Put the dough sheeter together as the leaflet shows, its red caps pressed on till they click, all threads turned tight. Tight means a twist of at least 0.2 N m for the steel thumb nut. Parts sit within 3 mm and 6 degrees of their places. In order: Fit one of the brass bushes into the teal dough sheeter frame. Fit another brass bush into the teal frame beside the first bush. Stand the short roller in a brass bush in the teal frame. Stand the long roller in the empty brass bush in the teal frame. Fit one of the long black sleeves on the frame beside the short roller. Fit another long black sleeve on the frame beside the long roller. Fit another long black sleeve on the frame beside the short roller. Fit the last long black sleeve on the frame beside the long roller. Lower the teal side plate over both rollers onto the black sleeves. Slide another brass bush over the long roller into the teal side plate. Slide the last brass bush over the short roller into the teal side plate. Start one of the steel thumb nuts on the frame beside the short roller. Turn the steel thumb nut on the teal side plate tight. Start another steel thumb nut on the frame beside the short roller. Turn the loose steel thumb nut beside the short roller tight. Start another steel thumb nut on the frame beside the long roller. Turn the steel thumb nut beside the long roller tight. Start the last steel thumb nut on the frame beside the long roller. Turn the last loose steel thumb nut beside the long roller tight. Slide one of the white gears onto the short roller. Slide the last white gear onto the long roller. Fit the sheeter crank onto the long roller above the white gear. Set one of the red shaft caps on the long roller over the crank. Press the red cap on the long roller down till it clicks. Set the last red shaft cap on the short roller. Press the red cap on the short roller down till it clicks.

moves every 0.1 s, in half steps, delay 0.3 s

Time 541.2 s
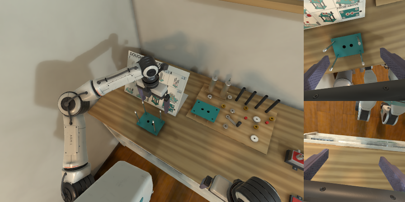C556 R545664252500600500418500558128e579610187 L488665352500600500582500442128e419610325

hold
E510490
E534465
E565432
E591404
E603392
E596399
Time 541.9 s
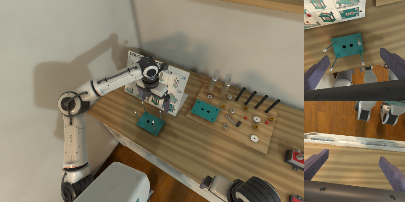C556 R545664252500600500418500558128e579610187 L488665352500600500582500442128e419610325

E572424
hold
hold
hold
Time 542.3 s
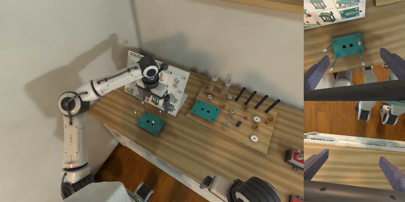C556 R545664252500600500418500558128e579610187 L488665351500600500582500442128e419610325

hold
hold
hold
hold
